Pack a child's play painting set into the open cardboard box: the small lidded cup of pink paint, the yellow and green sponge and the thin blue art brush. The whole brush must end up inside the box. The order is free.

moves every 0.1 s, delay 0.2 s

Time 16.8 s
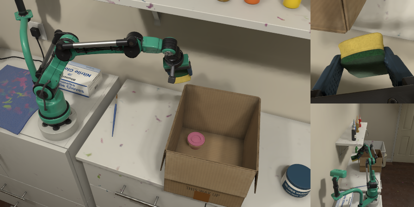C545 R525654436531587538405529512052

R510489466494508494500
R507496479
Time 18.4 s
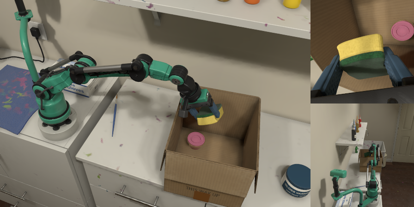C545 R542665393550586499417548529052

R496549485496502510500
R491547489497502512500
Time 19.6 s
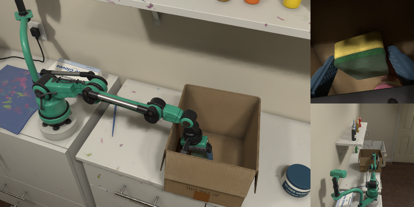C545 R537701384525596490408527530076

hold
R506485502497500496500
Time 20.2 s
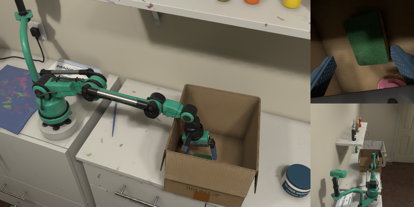C545 R541692385531594485410534528076

R502447518491498493500
R494448521492498497500
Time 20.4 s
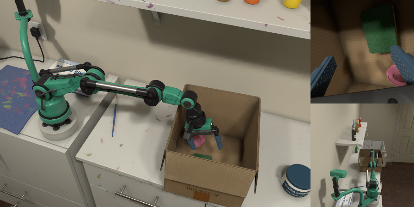C545 R544681388539590478413543524076

R487451523493498500500
R478459527493498502500
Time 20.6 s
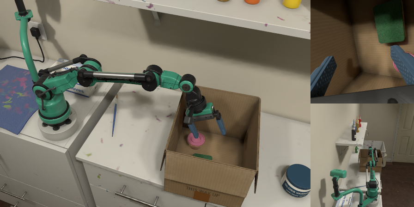C545 R543669392543586473415548520076

R471467531493498505500
R465480535493498507500
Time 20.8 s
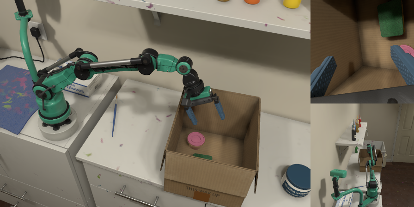C545 R540659397543585469414549516076

R462495536494498509500
R460509536495499510500
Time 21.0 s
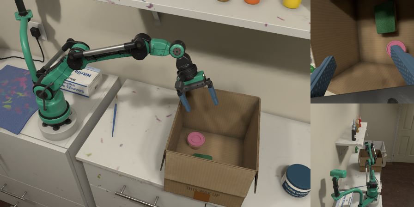C545 R533653404540585465412546512076

R460518535496499510500
R460525533496499510500
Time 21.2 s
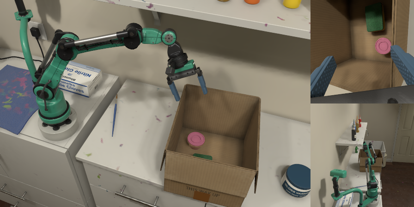C545 R525653412535586462409540509076

R460529533496499510500
R460530531496499509500
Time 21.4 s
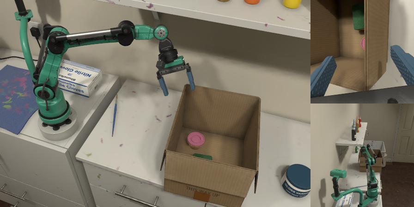C545 R517657419529587460406535507076

R459531531496498509500
R460529530496498509500
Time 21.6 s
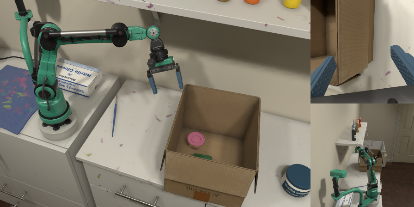C545 R508663426524587457404529505076

R460528531496498509500
R458526532496498508500
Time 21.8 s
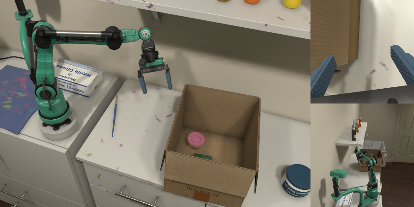C545 R500669432519587454403523503076

R457525532496498508500
R456523531496497508500
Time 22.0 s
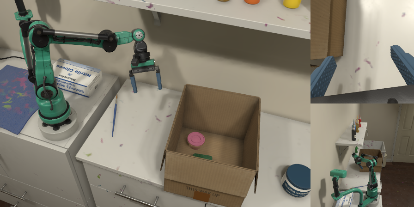C545 R491675439515586452402518500076

R455522531496497508500
R457523528495497508500
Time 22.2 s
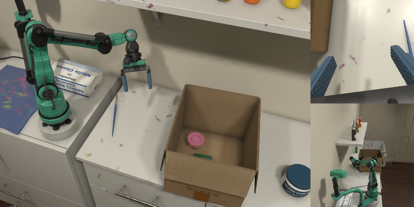C545 R482680446512585449401513498076

R459526525495497508500
R469528517497498506500
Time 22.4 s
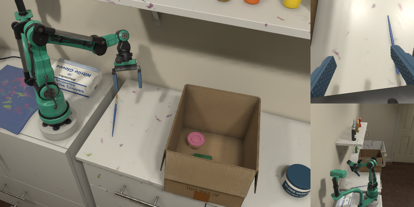C545 R473684452509584447400508495076

R481526509498499504500
R491517504
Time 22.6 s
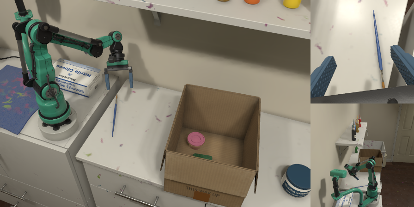C545 R465689457506582444400502493076

R497507501
hold
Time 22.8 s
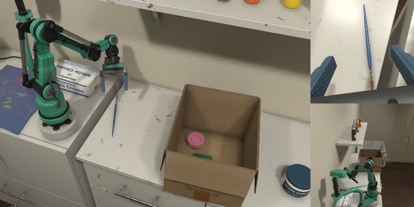C545 R462694458505582442400500492076

hold
R500515503500500500460
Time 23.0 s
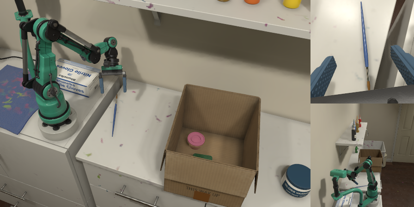C545 R462695458505582442400500492076

R499530505500500500460
R500538502500499500460
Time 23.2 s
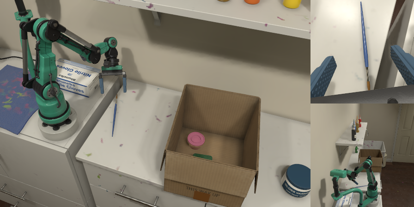C545 R462696458504582443400500492076

R500537496501499500462
R501531493
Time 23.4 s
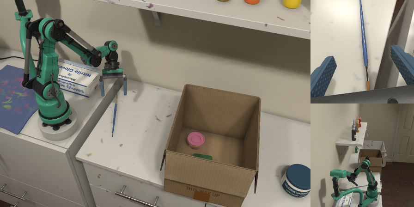C545 R461703459505582442400500492057

R501521493
R500510496
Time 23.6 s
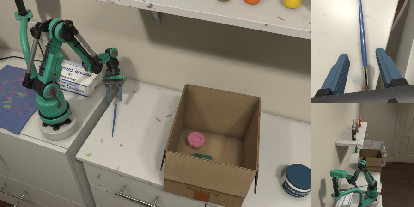C545 R461711458505582443400500491036

hold
hold
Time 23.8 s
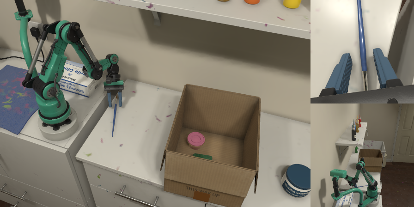C545 R462715456505582443400500491030

R500500500500500500470
hold
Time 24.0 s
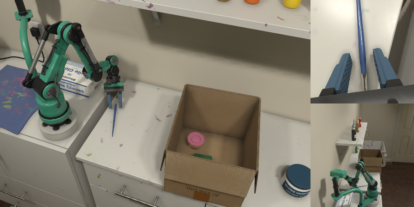C545 R462715456505582443400500491030

hold
hold
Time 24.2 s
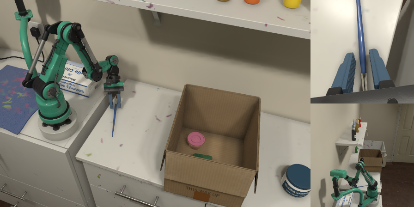C545 R462715456505582443400500491008

hold
hold
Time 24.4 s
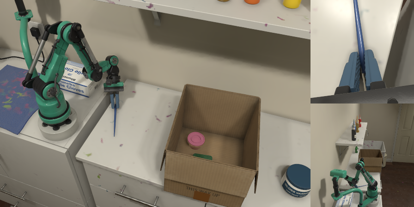C545 R462715456505582443400500491007

R506485498500501499500
R514470495500501498500
R524462488500502497500
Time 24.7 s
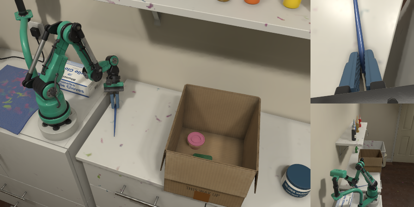C545 R462713456505582443400501492007

R533462482499502495500
R537462477499502494500
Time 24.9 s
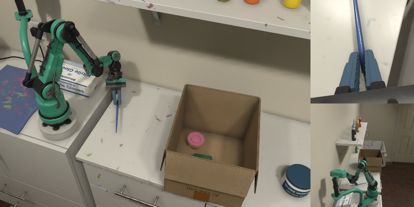C545 R467705454506582443400502493007

R537463474499502494500
R537462471499502494500
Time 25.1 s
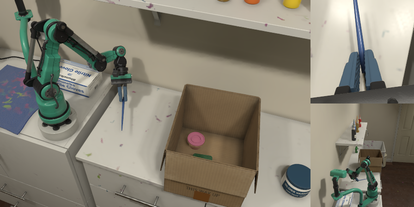C545 R475697449508582443400506495007

R535462471499501494500
R533461472499501494500
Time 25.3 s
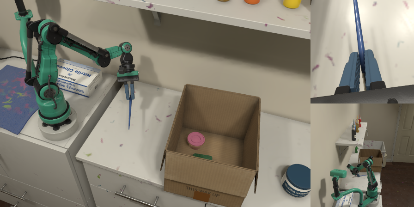C545 R483689443510581442401510497007

R532460472499501494500
R532459471500501494500
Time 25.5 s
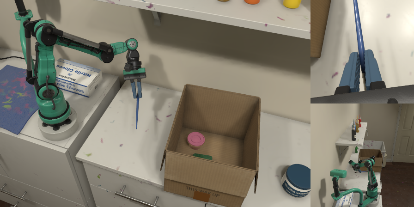C545 R490681437513580442401514497007

R532458470500501494500
R532460471500500494500
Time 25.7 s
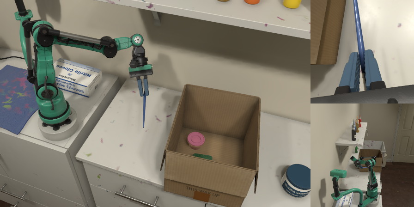C545 R496672431516580442402518498007

R535463471501499493500
R541471472504498492500
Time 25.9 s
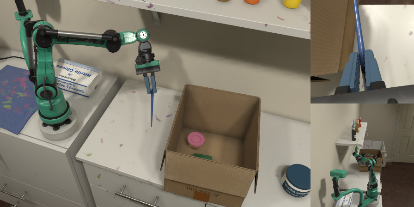C545 R503663425519579442403522499007

R545479473506498492500
R543489477506497493500
